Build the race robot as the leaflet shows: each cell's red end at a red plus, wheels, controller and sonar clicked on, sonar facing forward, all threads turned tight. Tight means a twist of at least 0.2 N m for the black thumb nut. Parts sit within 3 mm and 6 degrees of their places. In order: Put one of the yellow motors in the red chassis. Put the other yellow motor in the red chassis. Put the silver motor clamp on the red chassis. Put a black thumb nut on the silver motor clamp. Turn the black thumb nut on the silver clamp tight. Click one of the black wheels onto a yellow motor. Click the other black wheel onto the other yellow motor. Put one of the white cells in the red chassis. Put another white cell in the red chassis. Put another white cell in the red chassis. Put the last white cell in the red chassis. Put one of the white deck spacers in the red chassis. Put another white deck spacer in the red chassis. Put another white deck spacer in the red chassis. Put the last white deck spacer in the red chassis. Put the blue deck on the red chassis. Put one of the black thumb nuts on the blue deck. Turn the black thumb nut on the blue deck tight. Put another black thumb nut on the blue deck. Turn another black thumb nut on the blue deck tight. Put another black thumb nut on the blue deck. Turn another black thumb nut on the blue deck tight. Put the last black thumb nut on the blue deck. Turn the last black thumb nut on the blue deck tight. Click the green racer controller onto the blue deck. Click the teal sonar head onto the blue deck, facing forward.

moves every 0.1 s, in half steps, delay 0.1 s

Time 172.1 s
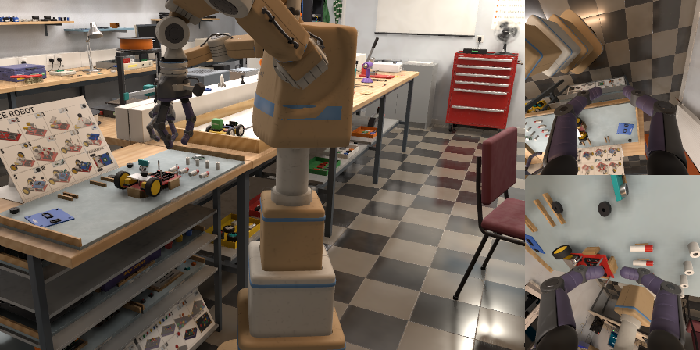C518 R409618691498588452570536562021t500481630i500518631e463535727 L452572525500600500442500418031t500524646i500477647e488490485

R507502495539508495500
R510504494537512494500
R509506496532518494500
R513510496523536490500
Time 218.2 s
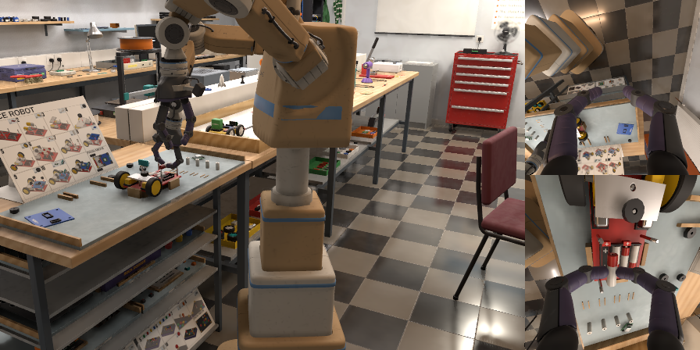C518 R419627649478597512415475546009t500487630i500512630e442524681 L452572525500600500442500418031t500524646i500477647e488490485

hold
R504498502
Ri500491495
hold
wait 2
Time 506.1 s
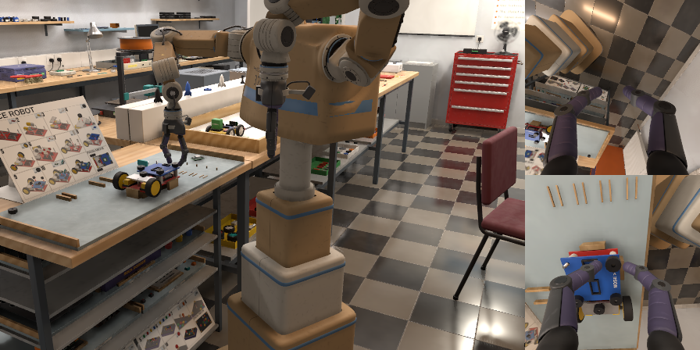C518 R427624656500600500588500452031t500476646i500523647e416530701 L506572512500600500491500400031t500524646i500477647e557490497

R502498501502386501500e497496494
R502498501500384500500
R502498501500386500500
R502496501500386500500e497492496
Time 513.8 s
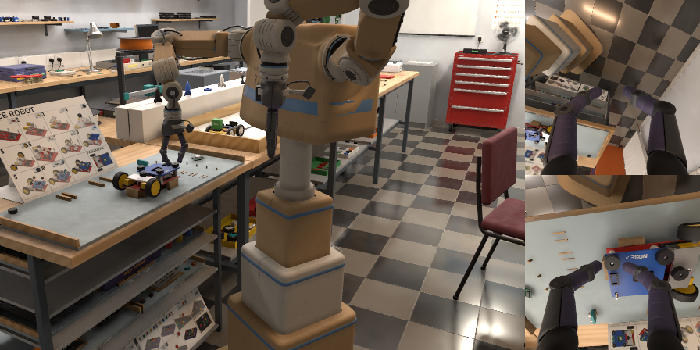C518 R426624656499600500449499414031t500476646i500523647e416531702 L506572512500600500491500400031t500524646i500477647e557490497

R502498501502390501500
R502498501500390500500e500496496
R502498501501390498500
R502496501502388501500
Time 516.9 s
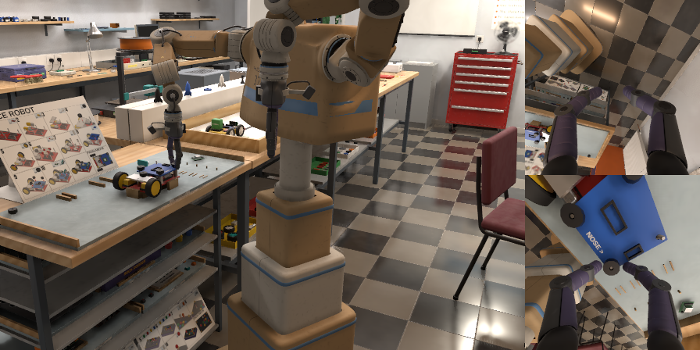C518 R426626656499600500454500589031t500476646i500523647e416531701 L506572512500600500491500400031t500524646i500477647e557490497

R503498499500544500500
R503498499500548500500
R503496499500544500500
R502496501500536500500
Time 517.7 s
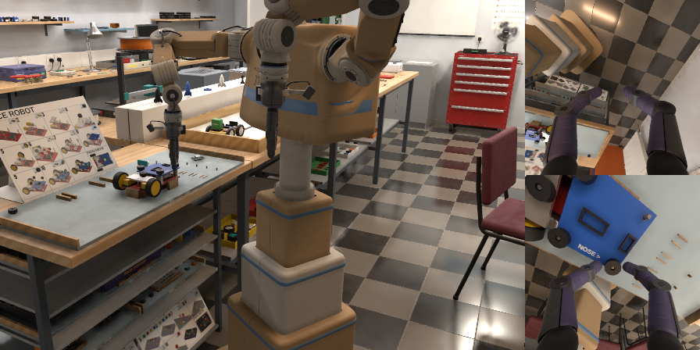C518 R427626656500600500495500600031t500476646i500523647e415531701 L506572512500600500491500400031t500524646i500477647e557490497

hold
Rt500505500i500495500
hold
Rt500505500i500495500
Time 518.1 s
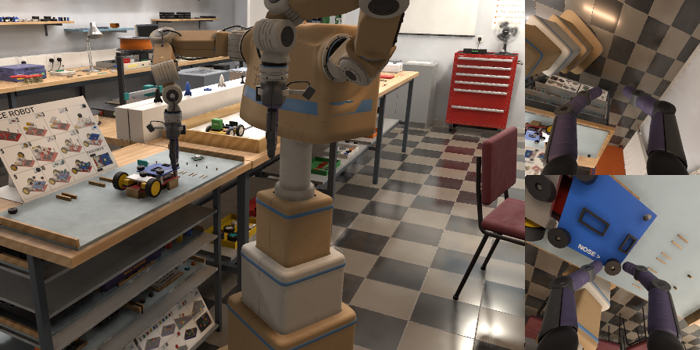C518 R427626656500600500495500600027t500478646i500522647e415531700 L506572512500600500491500400031t500524646i500477647e557490497

Rt500505500i500495500
Rt500507498i500490497
Rt500520491i500471486
Rt500531482i500456471
Rt500533480i500454468
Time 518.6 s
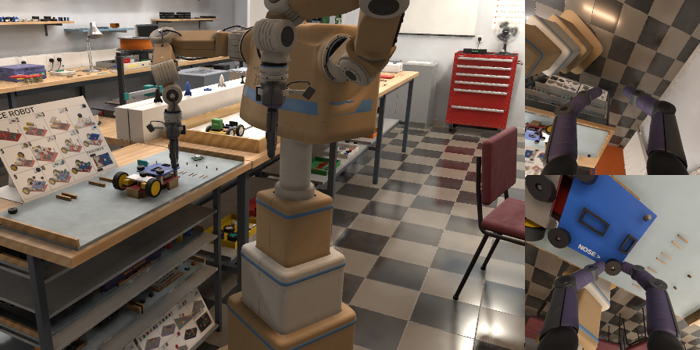C518 R426626655500600500495500600019t500482646i500518646e415531700 L506572512500600500491500400031t500524646i500477647e557490497

Rt500533480i500453468
Rt500530483i500456472
R504496500499508502500t500525488i500462479
R506496501500546500500t500518492i500472486
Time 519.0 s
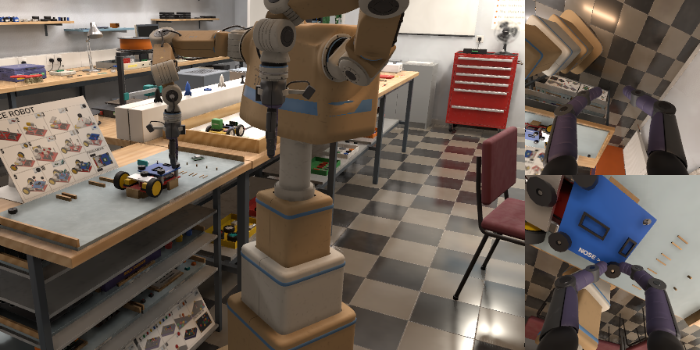C518 R426626656499600500496500600015t500485644i500516645e415531700 L506572512500600500491500400031t500524646i500477647e557490497

R506496501500590500500i500471485
R507498499498614499500t500522489i500466481e500500496
R506498497497620501500t500526487i500462477
R505496496500618500500t500528484i500459473
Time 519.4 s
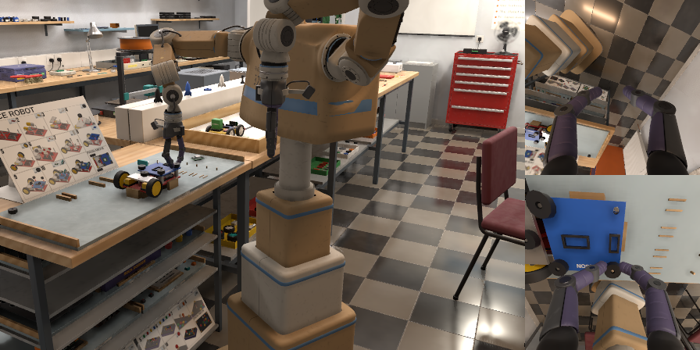C518 R426627656499600500554500584015t500484645i500516646e416531701 L506572513500600500491500400031t500524646i500477647e557490497

R504496497500620500500t500531482i500455469
R505496496498622499500
R503496495497620501500e500500496
R502496492497620501500
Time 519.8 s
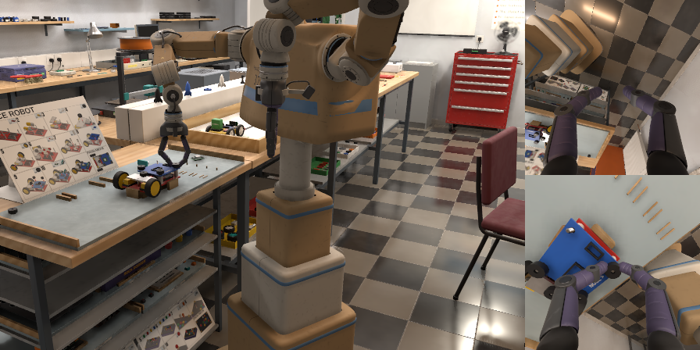C518 R427627657500600501598500517014t500485644i500516645e416532701 L506572513500600500491500400031t500524646i500477647e557490497

R500496491499622502500
R498496490499622502500
R496496491499618502500e496496498
R496496491496604503500
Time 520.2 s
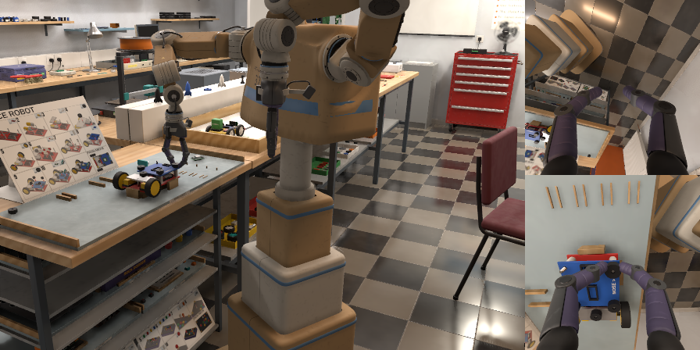C518 R428627657500600501579501439014t500485644i500516645e416533701 L506572513500600500491500400031t500524646i500477647e556490497

R495496493498586504500
R492496494498564504500
R492496494499548502500
R491496495499528502500
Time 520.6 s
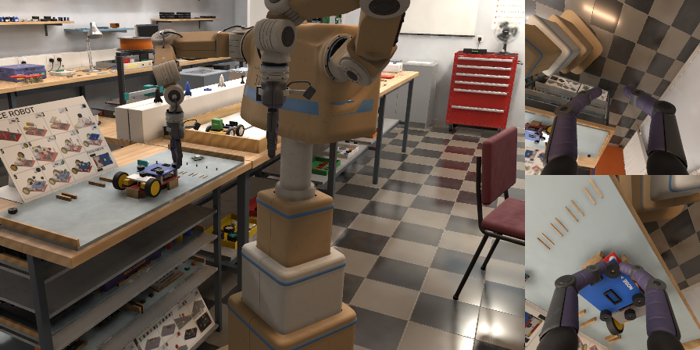C518 R428627656500600501536501407014t500485644i500516645e416533701 L506572512500600500491500400031t500524646i500477647e556490497

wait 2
Rt500523488i500464479
Rt500508497i500486495
Rt500499500i500501500
Rt500497500i500503500
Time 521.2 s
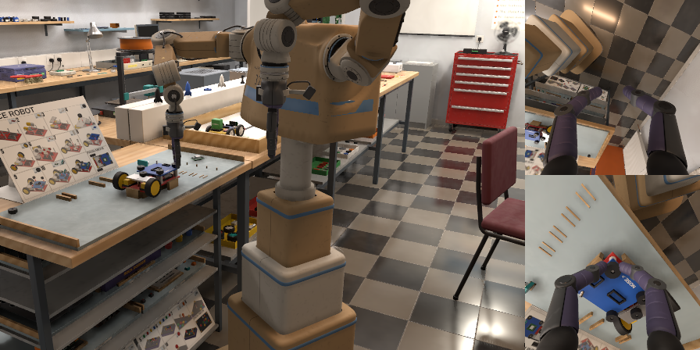C518 R428626656501600501529500404015t500484645i500516646e416533701 L506572512500600500491500400031t500524646i500477647e556490497

Rt500496500i500504500
Rt500495500i500504500
Rt500495500i500504500
Ri500504500
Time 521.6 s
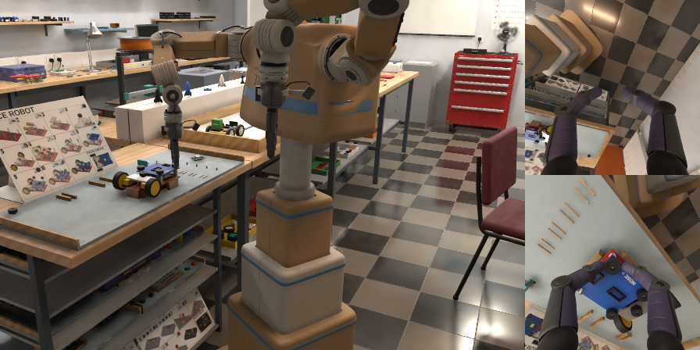C518 R427626655500600500528500404027t500479645i500522646e416533701 L506572512500600500491500400031t500524646i500477647e556490497

R504496502t500498501i500502500
R502488501
R500482500500494500500i500499500
R500486500500454500500
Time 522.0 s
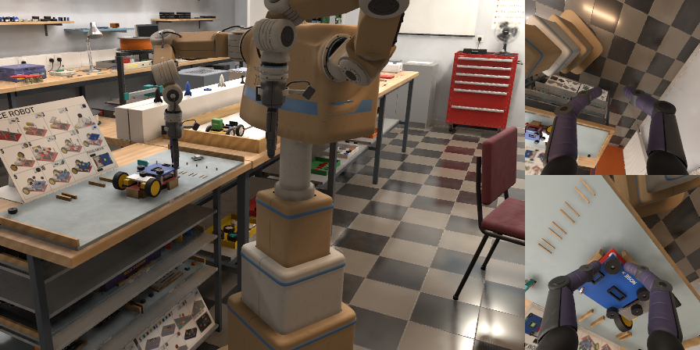C518 R427626656499600500528501404034t500475646i500525646e416532701 L506572512500600500491500400031t500524646i500477647e557490497

R501492498500412500500
R502496501500388500500e500496496
R502498501500382500500
R502498501500382500500
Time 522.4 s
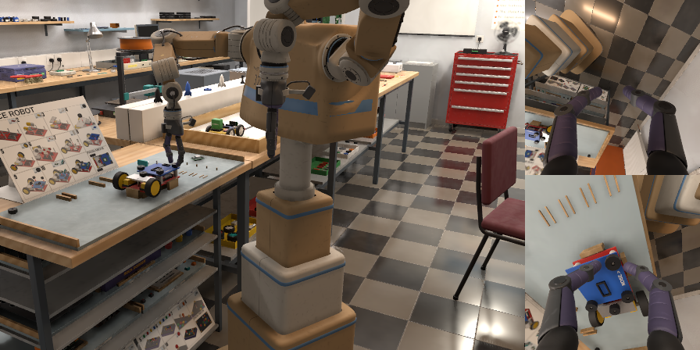C518 R426624655499600500571501430033t500475646i500524646e416531701 L506572512500600500491500400031t500524646i500477647e557490497

R502498501502382501500e497494494
R502496501502382501500
R503498499500390500500
R504506500500430500500
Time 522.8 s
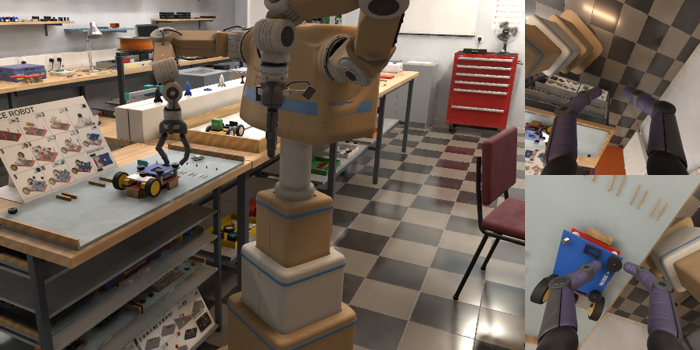C518 R426624655499600500600501506033t500475646i500524646e416530701 L506572512500600500491500400031t500524646i500477647e557490497

R504514502500470500500
R501510503
hold
R502498501
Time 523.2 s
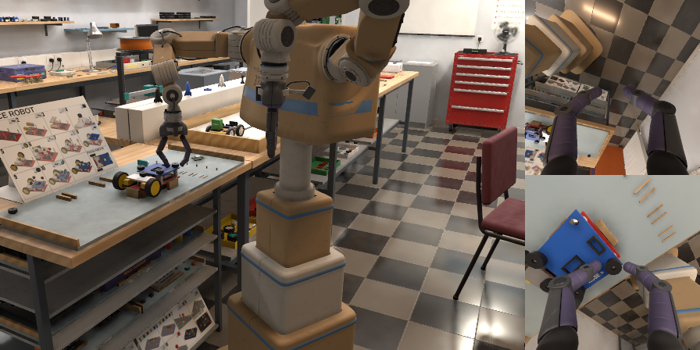C518 R426626655500600500593500536033t500475646i500524646e416532701 L506572512500600500491500400031t500524646i500477647e557490497

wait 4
Rt500501500
hold
hold
R504498500500502500500
R506498501500506500500
hold
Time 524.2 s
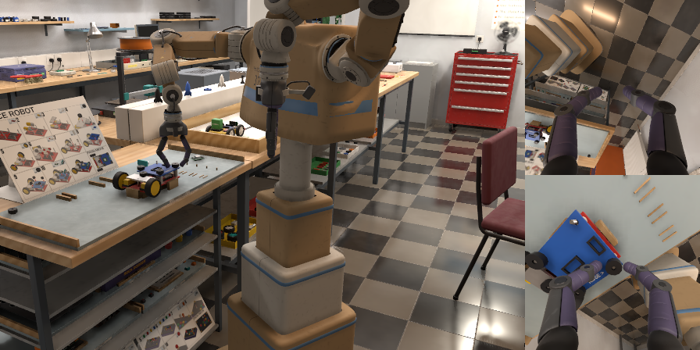C518 R427626655499600500594501535032t500476646i500524646e416532701 L506572512500600500491500400031t500524646i500477647e557490497

hold
Rt500500499
hold
Rt500505500i500496500
Rt500504500
Ri500496500
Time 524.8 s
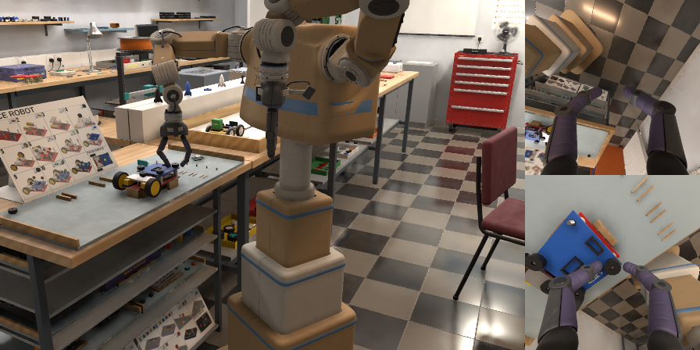C518 R427626656500600500594500533028t500478646i500523646e416532701 L506572512500600500491500400031t500524646i500477647e557490497

Rt500504500i500496500
Ri500496500
Rt500499500i500499500
Rt500511496i500482493
Rt500524488i500465481
Rt500534480i500454468
R503498499i500455470
Ri500455469
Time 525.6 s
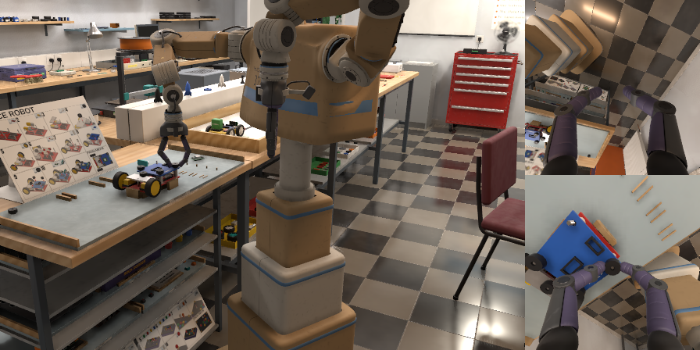C518 R427626656500600500594500533019t500482645i500518645e416532701 L506572512500600500491500400031t500524646i500477647e557490497

Rt500530484i500457472
hold
Rt500531482i500455470
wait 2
R503496499500502500500
R503496499500512500500
R503496499499526502500
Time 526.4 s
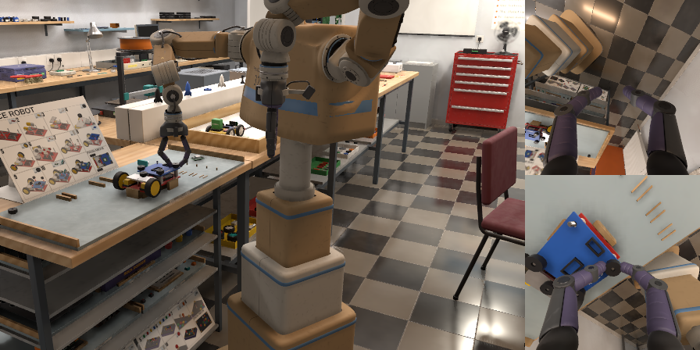C518 R427627656500600500595500532018t500483644i500517645e415532701 L506572513500600500491500400031t500524646i500477647e557490497

R503496499499534502500
R502496496499534502500
R502496496500522500500
hold
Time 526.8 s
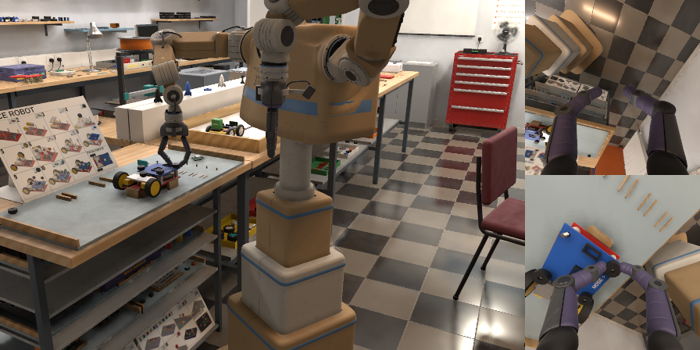C518 R427627656500600500599500512017t500484644i500517645e416532701 L506572513500600500491500400031t500524646i500477647e557490497

hold
R501496494499502502500t500525487i500462478
Rt500510496i500484494
Rt500499500i500501500
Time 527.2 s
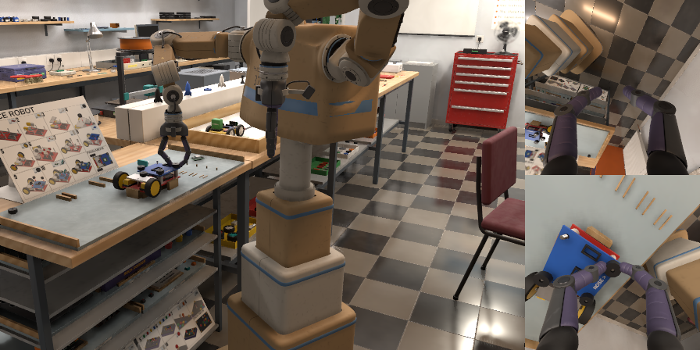C518 R427627656500600501600500509017t500484644i500517645e416532701 L506572513500600500491500400031t500524646i500477647e557490497

Rt500497500i500502500
Rt500497500i500502500
hold
hold
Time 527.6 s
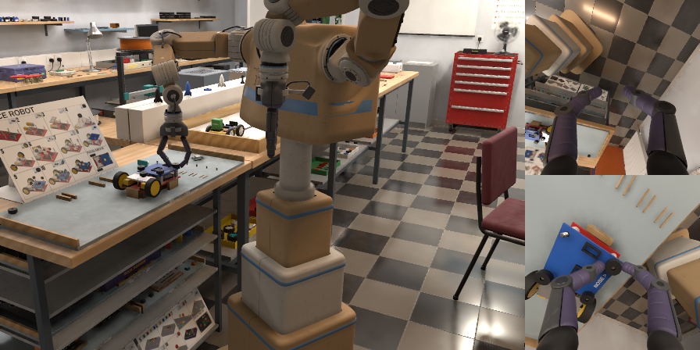C518 R427626655499600500600500509025t500480644i500521646e415532700 L506572512500600500491500400031t500524646i500477647e557490497

R502490501i500499499
R503482499500496500500
R503482499500462500500e499488497
R504490502500424500500e500488496
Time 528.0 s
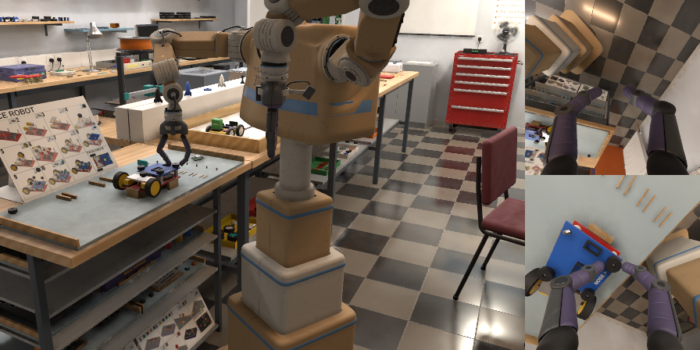C518 R427624655499600500599501512025t500480644i500521645e415532701 L506572512500600500491500400031t500524646i500477647e557490497

R502496501500402500500i500501500
R502498501500398500500t500498501i500502501
R502498501500398500500t500497501i500503501
R504500502502400501500t500497501
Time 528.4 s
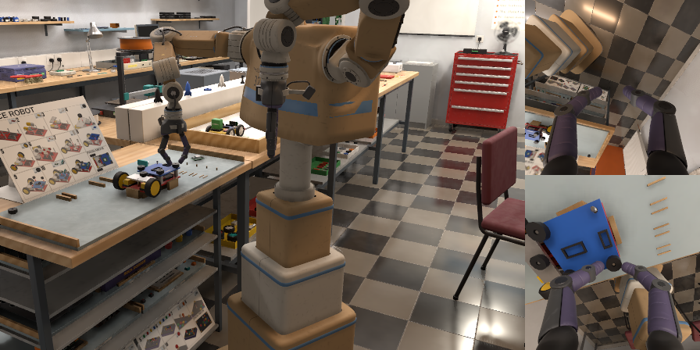C518 R427624655500600500570500572026t500479645i500522646e415530701 L506572512500600500491500400031t500524646i500477647e557490497

R502506501502432501500t500498501
R502512501t500498501
R502510501500494500500
hold
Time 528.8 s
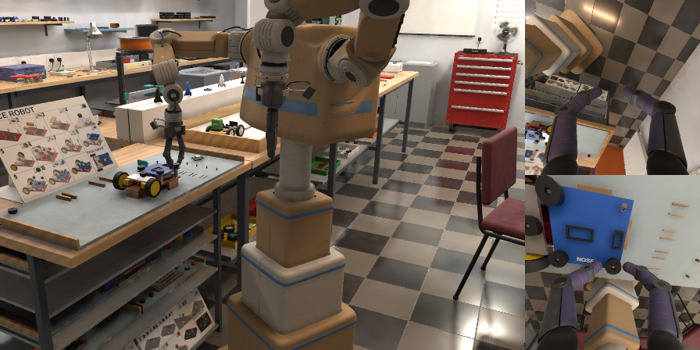C518 R427626655499600501537500593031t500476646i500523646e415531700 L506572512500600500491500400031t500524646i500477647e557490497

hold
hold
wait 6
R504498502500496500500t500499499
R505498503500492500500
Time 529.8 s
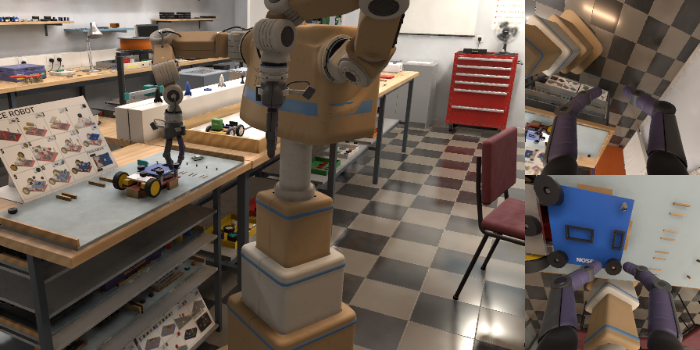C518 R427626655499600500537500593031t500476646i500523646e415532700 L506572512500600500491500400031t500524646i500477647e557490497

hold
Rt500500501
R502498501t500501501
hold
Rt500505500i500496501
Rt500506500
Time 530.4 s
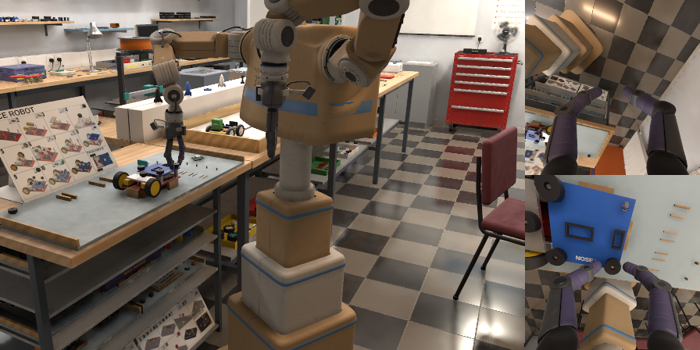C518 R427626655499600500533500594032t500475646i500523646e415532700 L506572512500600500491500400031t500524646i500477647e557490497

Ri500496500
Rt500505500i500494500
Rt500505500i500494500
Rt500501499i500498499
Rt500514494i500480491
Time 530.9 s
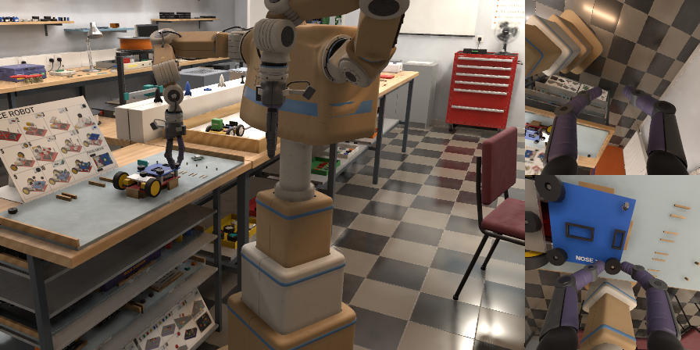C518 R427626655499600500533500594021t500482647i500519648e415532700 L506572512500600500491500400031t500524646i500477647e557490497

Rt500526486i500463478
Rt500535479i500453467
Rt500533480i500454468
Rt500533481
